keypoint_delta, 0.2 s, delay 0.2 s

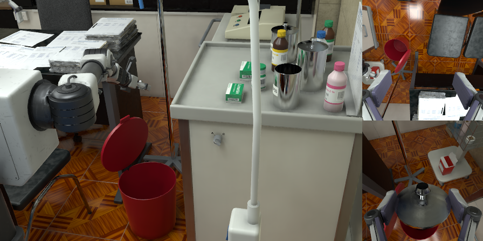R -236 854 1667, 37 63 68, 88 -1 -48, 82. L -664 461 1474, 0 100 0, -97 0 24, 96. Camera 1740, -3 53 85, 100 6 0

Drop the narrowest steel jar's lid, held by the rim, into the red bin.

R500547500511500494489500506 L499548500501499500501499500
